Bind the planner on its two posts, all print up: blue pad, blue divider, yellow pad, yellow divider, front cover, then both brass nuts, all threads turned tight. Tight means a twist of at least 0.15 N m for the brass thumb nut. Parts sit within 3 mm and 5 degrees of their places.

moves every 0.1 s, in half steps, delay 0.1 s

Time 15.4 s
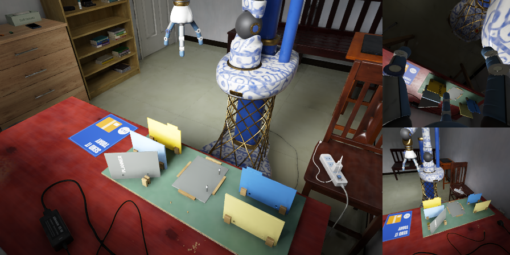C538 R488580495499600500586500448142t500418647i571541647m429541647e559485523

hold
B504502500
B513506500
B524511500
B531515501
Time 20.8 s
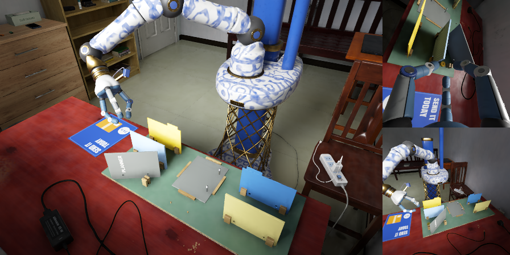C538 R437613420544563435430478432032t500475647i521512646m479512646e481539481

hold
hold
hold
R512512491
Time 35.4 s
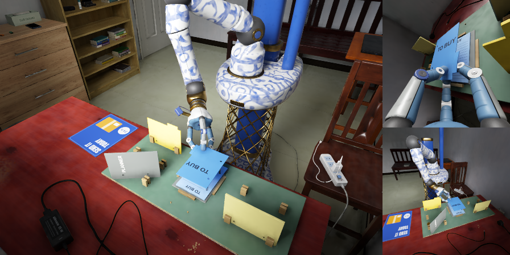C538 R506632400508536407485593535007t500497645i513509648m487509648e488530473

hold
R502510497505500512500
R503518495509502521500
R503520495508502518500
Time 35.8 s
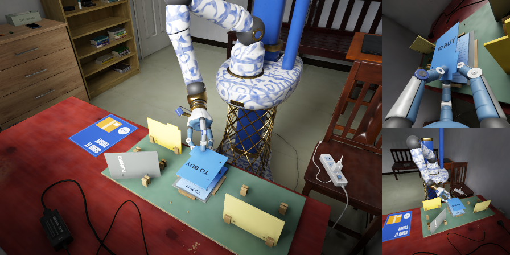C538 R506634400505539408480591537007t500497645i513509648m487509648e488530472

R499516497505502512500
R500514500503502506500
R501512498502500504500
R503512499505500507500
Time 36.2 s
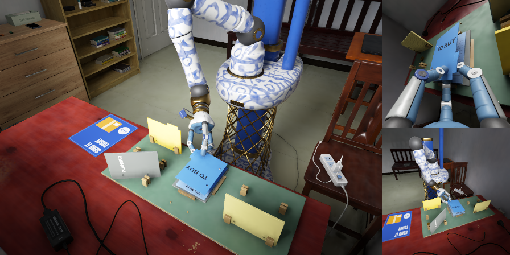C538 R506637399501542409474588540007t500497645i513509648m487509648e490531468

R501512498509500512500
R503508499
hold
R500500500
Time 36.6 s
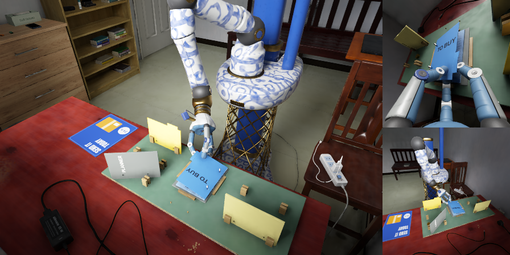C538 R506640399499546411469584544007t500497645i513509648m487508648e491531465

hold
Rt500508496i499499499m501499499
Rt500503499
Rt500499500i501500500m499500500
R500500504t500498500
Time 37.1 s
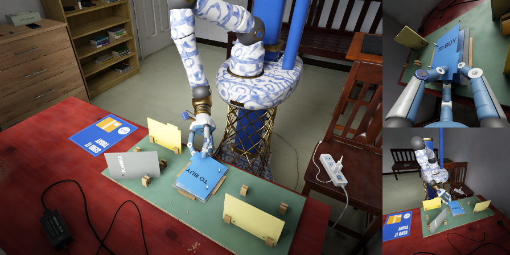C538 R506639399499546411469584544008t500497645i513511648m486510648e491531464

R500498507t500498500i502499500m498500500
R501496510t500498500i503500500m497501500
R499494513t500493500i505502499m495502499
R499496518t500483500i508504499m492504499
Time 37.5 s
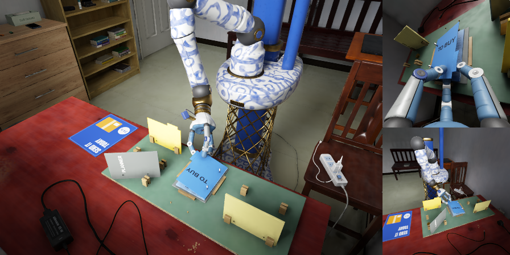C538 R506639400499546411469584544013t500493646i515510648m485510648e491531465

R501498522t500484501i507503499
R501498526i504501499m497501499
R501496526501500503500i500499499
R503492511500494507500
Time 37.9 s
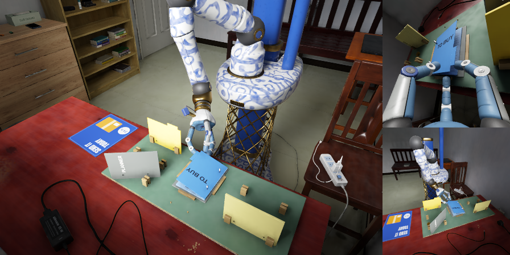C538 R506638405499546411469584544034t500477646i522513647m478513647e490530467

R508484491501486514500
R508474470503474527500e528464491
R512468456504462537500
R511464442501450549500
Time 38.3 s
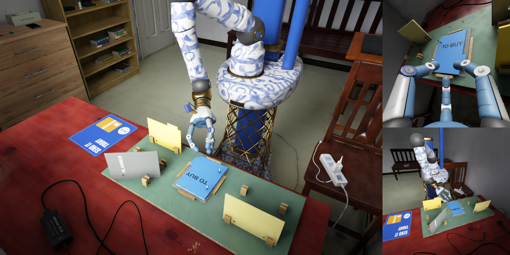C538 R508635404503547412455579541033t500476646i521512646m478512647e494525467

R510460427499444557500
R508462419496440558500
R505464412492438558500
R499470407488436556500
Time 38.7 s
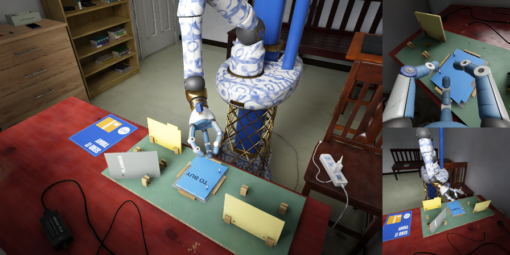C538 R510627389518551416417553514033t500476646i521512646m478512647e504516462

R496474403484436555500
R496478403481438553500
R500480405478438550500
R501484415479446541500
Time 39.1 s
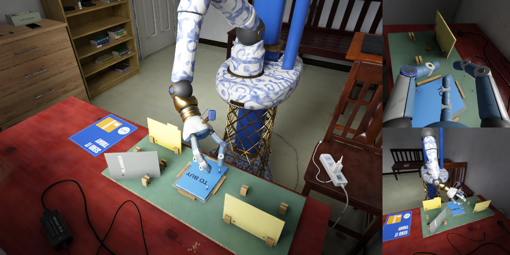C538 R510622368536553423407514466033t500476646i521512646m478512647e509519454

R500488428481456533500
R504492445486468524500
R506494462489482515500
R504498481494492506500
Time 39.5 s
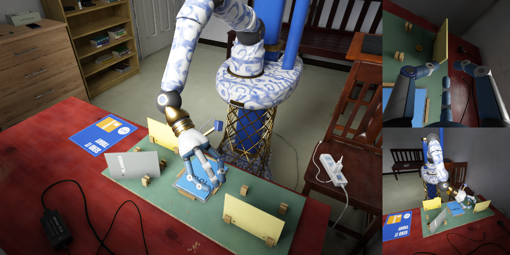C538 R511619353547554431424486437033t500476646i521512646m478512647e510527446

hold
R500500500
hold
R501500498
R511510493
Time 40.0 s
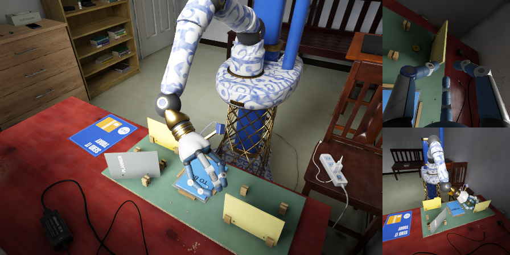C538 R512619350549554431427482434033t500476646i521512646m478512647e511528445

R522520485
R530524480
R533522480
R528520484
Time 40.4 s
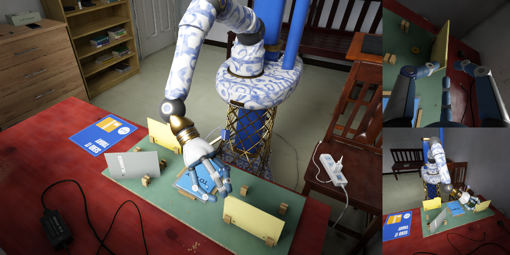C538 R516622347549554431427482434033t500476646i521512646m478512647e511531442

R520516489500502500500
R511510493
hold
hold
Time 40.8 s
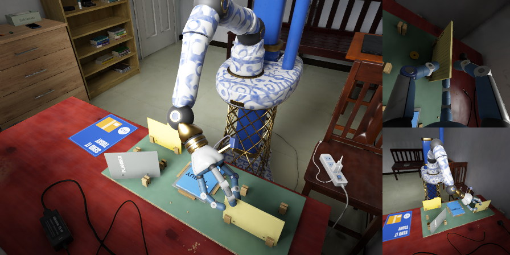C538 R520626345548554431426482435033t500476646i521512646m478512647e512533440

hold
Rt500514500i494496500m507496500
Rt500518496
Rt500519494
Rt500519492
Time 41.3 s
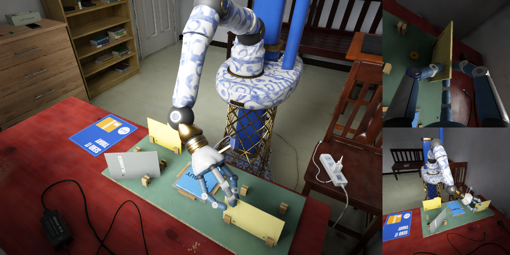C538 R520626345548554431426482435019t500487646i518510647m483510647e512533440

Rt500520491i497498500
R499498502i496496499m502498499
Rt500515491i495491498m503495498
Ri494486496m504491497
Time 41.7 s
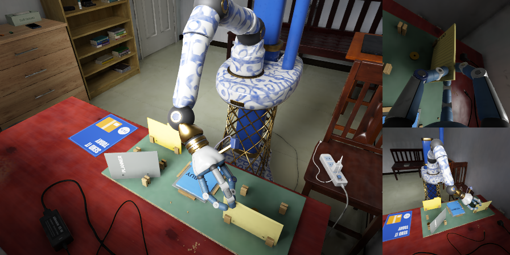C538 R521626345548554431426482435013t500497644i516514648m484512647e512533440

Ri494481494m505488496
Ri494480492m506485495
hold
hold
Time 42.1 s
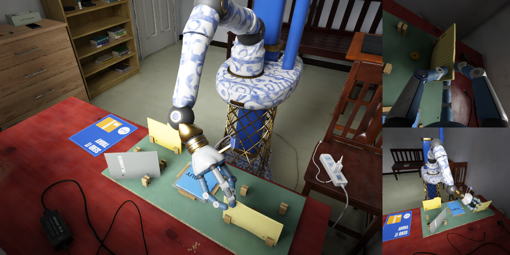C538 R520626345548554431426482435012t500495644i516510648m484510647e512533440

R502478504
R503460506i499499499m501498499
R501458505i498498498m501497498
R500470504502504497500i497497497m501495497
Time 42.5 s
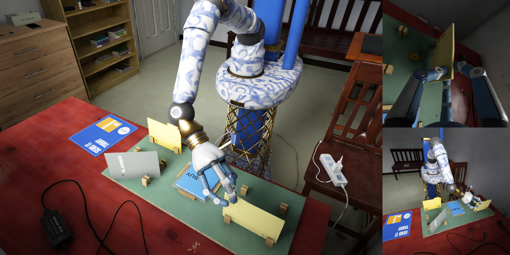C538 R520622345548554431426482435012t500495644i516510647m485511647e513530442

R497484510506516485500i496491496m502490496
R493494519508530475500i495487495m502485496
R489502531511540465500i494482495m503482496
R486506540511544458500
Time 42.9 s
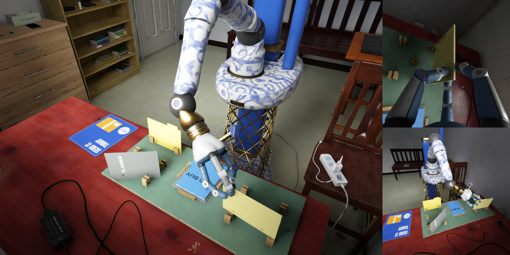C538 R520618348545552427418492444012t500498643i516513647m484513646e513525445

R484508551511548453500e479486532
R484510560510546450500i499495499m502497500e479488532
R482514571509546449500i499494498m503496499
R479514576507544448500i498491498m503495499
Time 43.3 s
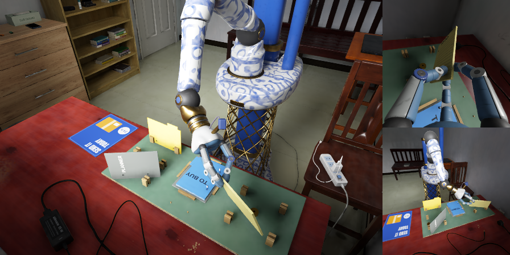C538 R516619358534545418407525475012t500496644i515511647m484510647e508522452

R481516581503542446500i497488496m503490497
R481520584501540447500i496485495m503486496
R482520582499540446500i495483493m503482494
R482520580498538443500
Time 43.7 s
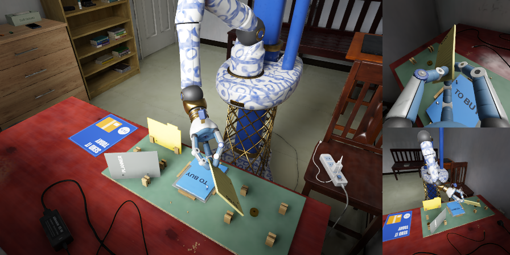C538 R512622373524538410418557502012t500497644i516511647m485513647e501523459

R483522578496536442500
R484522572494534443500i498498500m500497500
R488522560490532446500i498497500m501496500
R490520550491528448500i497496500m501495499
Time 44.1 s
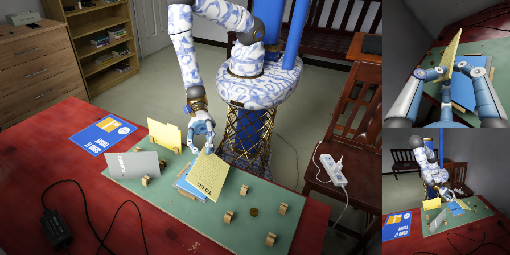C538 R508627392509528404456587521012t500495645i516510647m485510647e490531468

R492518537493520461500i497490498m502491498
R495516525494514474500i496486497m502487497
R498510511i496482495m503485496
R501504503498502496500
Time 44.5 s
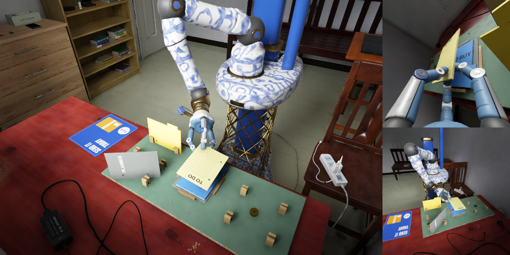C538 R506631400500521402487597521012t500497644i515512648m484512647e482541475

R500500500
Ri499497498m501497499
Ri499496496m501496498
Ri500495496m502494497
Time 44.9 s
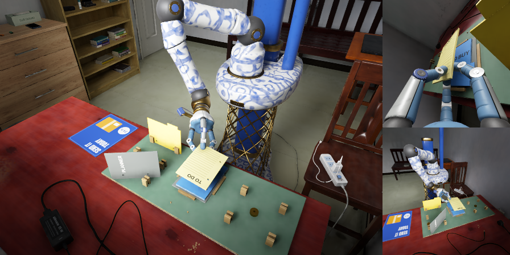C538 R506632400500520402489597520012t500496644i515511648m485511647e481543476

R501506498499500502500i499489495m502489496
R502518497499502506500i498485496m502485496
R500524496499504506500i497482497m502482496
R501522498
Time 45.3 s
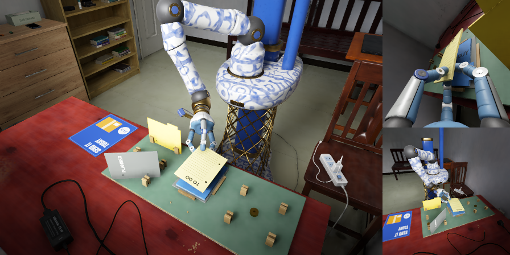C538 R506634400499519402487597519012t500497643i516513646m485512646e481545475

R500516500499502502500
R500512500502500501500
R501510498510500503500
R501506498519500507500
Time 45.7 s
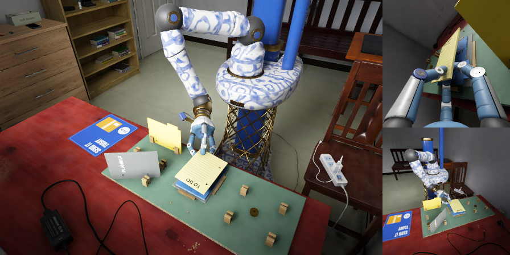C538 R506637400497519402486597519012t500495644i516510647m484510647e480549473

R503502499518500508500i499497499m501498499
Ri498496498
R500500500i497494497m502496498
Ri497490496m502491497
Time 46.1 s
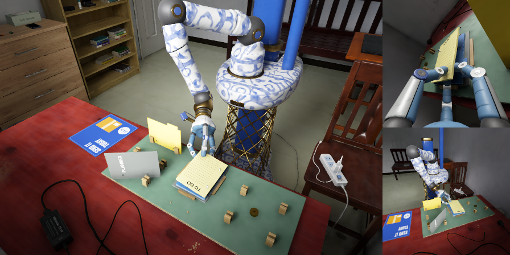C538 R506639399496529404482594529012t500497644i516513647m485513647e483544471

Ri497485496m503488497
Rt500507496i497495499m502495499
Rt500501500i500501500m500501500
R501498503t500499500i501501500m499501500
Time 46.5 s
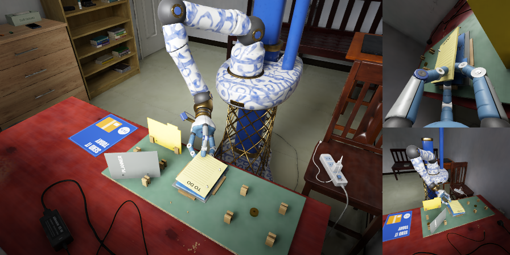C538 R506639399496529404482594529012t500497644i516512647m485512647e483544471

R500498504t500499500i502501500m498501500
R499500509t500498499i503500500m497501500
R500498512t500498499i503501500m497502500
R500498516t500484500i509502499m491503499e494498515
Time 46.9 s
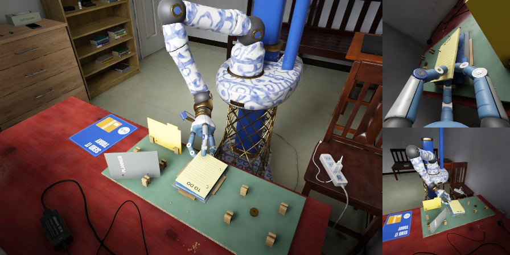C538 R506639400496529404482594529017t500495644i517515647m483514647e482544471

R501498519t500483502i508501499m492502499
R502498524t500486502i506500499m494500499
R502498529t500494502i501498500m498499500
R497496529502498504500t500497501i498498500m501498500
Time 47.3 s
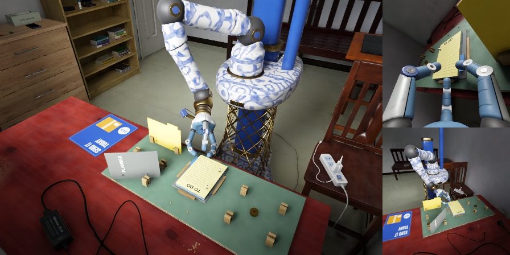C538 R506638404496529404482594529037t500478645i525516646m475516646e481544474

R489492526504494509500i497497500m502498500
R478486529507488520500i497498500m503498500
R466478535509480536500m503498500
R455468546513470549500
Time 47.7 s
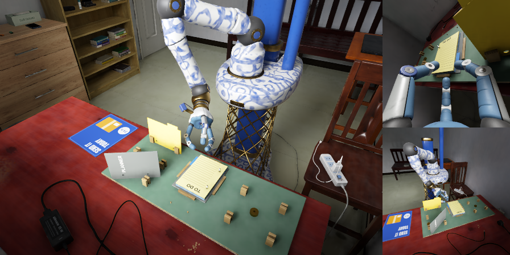C538 R504637411498532405473591531036t500476646i523513646m476514646e482539477

R444460553514462559500
R435454560514456564500
R427450562513450565500
R421450560511448564500
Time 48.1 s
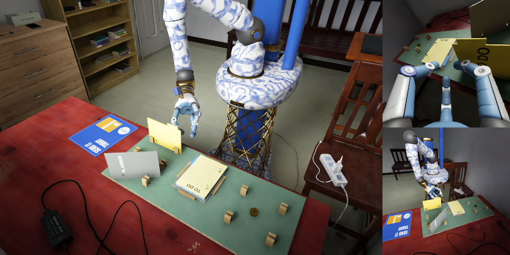C538 R493629422507542409432569526033t500476646i522513647m479512646e490521482

R418452554508446565500
R417460544506446561500
R416466532503442559500
R417474519499440557500
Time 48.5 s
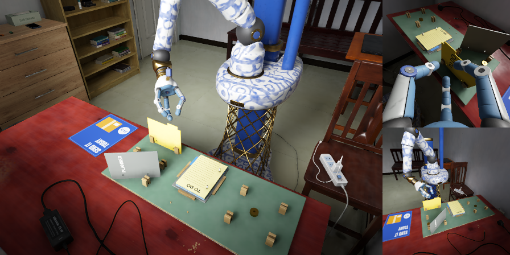C538 R476619434519554418404528496033t500476646i522513646m479512646e498511487

R420482507498440555500
R429492496497442549500
R440500488496448542500
R455506486495460532500
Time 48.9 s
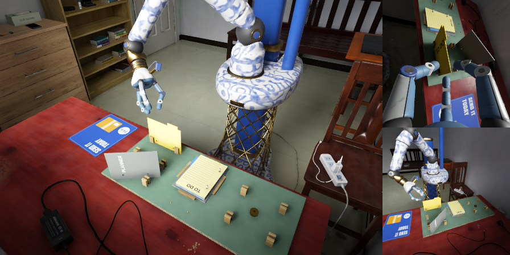C538 R459615436530563429412489453033t500476646i522513646m479512646e494515486

R470508485497474521500
R484506488498486511500
R494504494500494504500
hold
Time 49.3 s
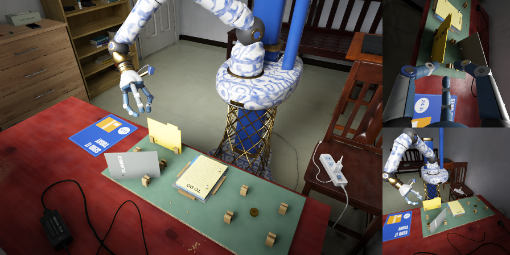C538 R452617434535568435428474435033t500476646i522513647m479512646e491520483

hold
hold
R513510494497500501500
R525524489496500502500
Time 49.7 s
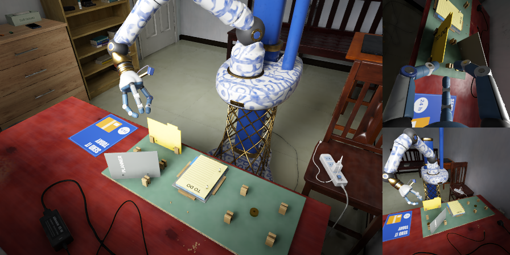C538 R452617433535568435429474435033t500476646i522513647m479512646e491520483

R530532485
R526532483499500502500
R523528484
R518520489
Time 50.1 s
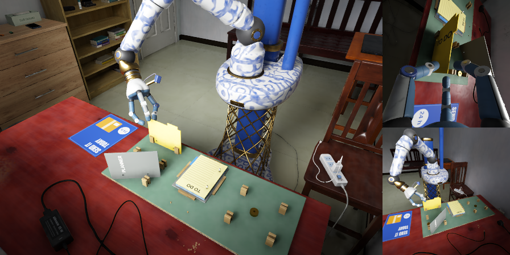C538 R458624430534567434429471435033t500476646i522513647m479512646e490521482

R509510496
hold
R500500500
hold
Rt500506502i496497501m504497501
Rt500509499
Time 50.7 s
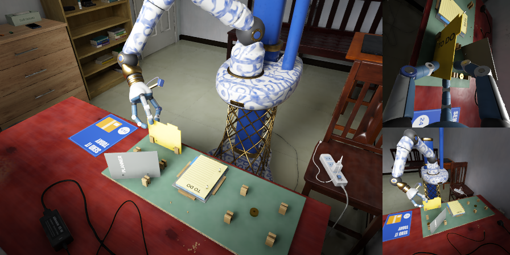C538 R459626429534567434429472435033t500476646i522513647m479512646e490521481

Rt500511498i496497501m504498501
Rt500513496i495497500m505497500
Rt500511496i494497499m506497499
Rt500511496
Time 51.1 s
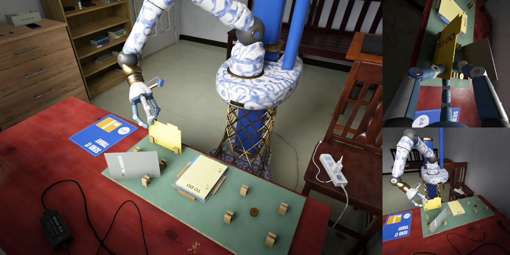C538 R459626429534567434429472435015t500490644i516509648m484509647e490521481

Rt500511496
Rt500509497i495497499m504497499
Rt500509497i494495498m505495499
Rt500510496i494493497m505493498
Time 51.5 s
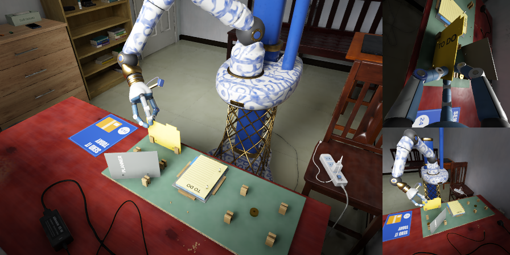C538 R459626429534567434429472435008t500496643i514510648m486510648e490521481

Ri494491496m505492497
Ri493489495m507489495
Ri494488495m506488495
R500496500
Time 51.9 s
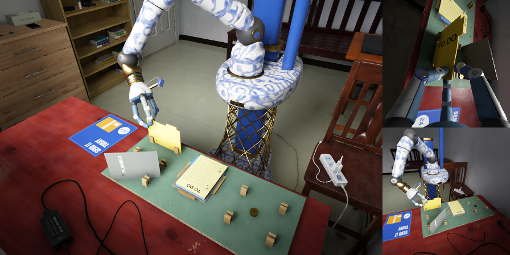C538 R459626429534567434429472435007t500497644i513509648m487509648e490521481

R502478504
R504462505
R504460505501502498500
R504470500501506494500
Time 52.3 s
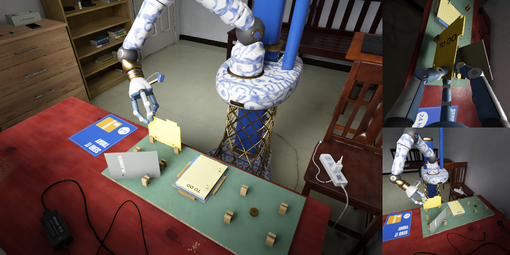C538 R460621430534567434429472435007t500497645i513509648m487509648e492519482

R510482499502516485500
R520492498504530472500
R527498493508540463500
R532500489508546454500
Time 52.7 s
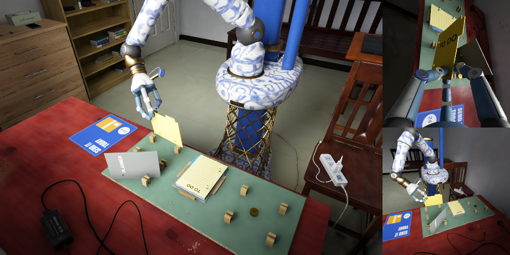C538 R463617429532564430416485448007t500497645i513509648m487509648e495515483

R539504485508546451500
R544506479509546449500
R548510473507546448500
R554514467506544446500
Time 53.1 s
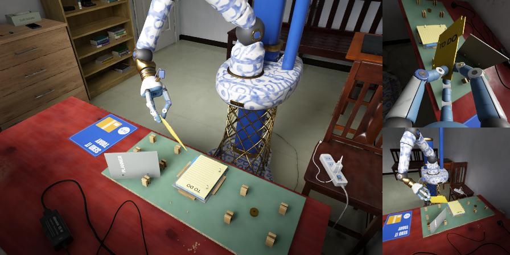C538 R471618425528557423404520480007t500496645i513509648m487509648e497513483

R558516464506542446500
R563518460506542446500e501506478
R565522457504542445500
R566524450503540444500
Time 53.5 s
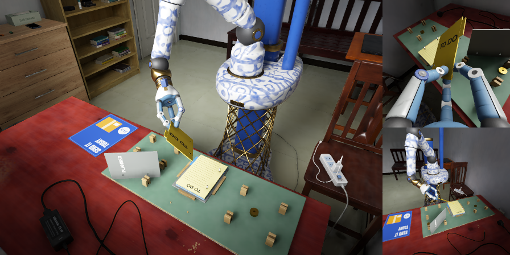C538 R484622417524550417419557511007t500496645i513509648m487509648e497514479

R563526451503538444500
R562526453502536441500
R559528458502532445500
R553526461500528452500
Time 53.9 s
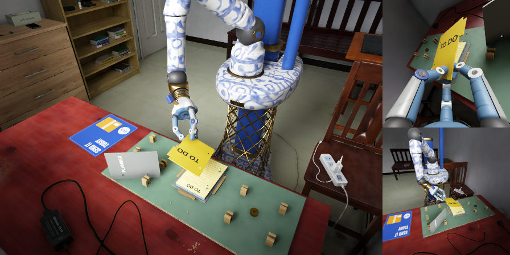C538 R498627406520542411456584530007t500496645i513509648m487509648e494519474

R540522470500520463500
R527518481500512477500
R512510491499506490500
hold
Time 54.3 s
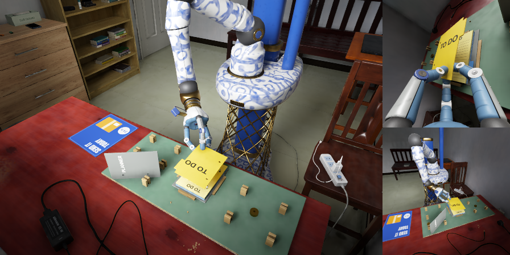C538 R505632400517538409481592534007t500496645i513509648m487509648e491527470

hold
hold
R501510498501500505500
R504520498505498512500
R504522498505498512500
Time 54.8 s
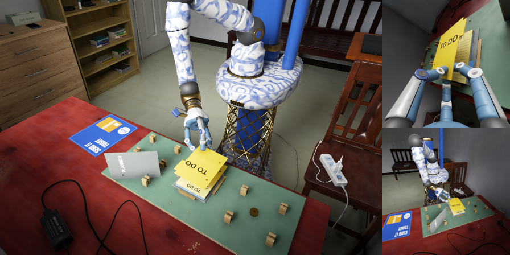C538 R505633400516538409480592535007t500496645i513509648m487509648e491528469

R501516498502500508500
R500512500
R500510500502500504500
R501508498505500507500
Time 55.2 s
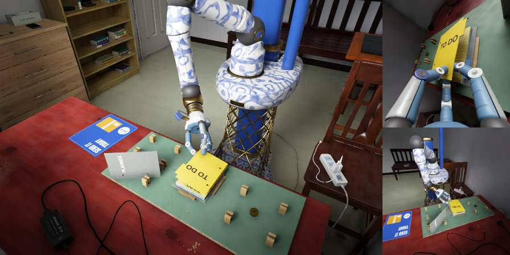C538 R506637400515541410474590536007t500496645i513509648m487509648e491530467

R503504499507500511500
R503502499507500508500
hold
hold
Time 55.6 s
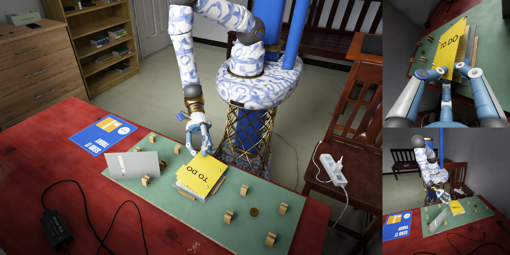C538 R506638400512545412469586540007t500496645i513509648m487509648e493529465

hold
Rt500505497i499499499m501499499
Rt500499500i499500500m501500500
R501498503i501500500m499500500
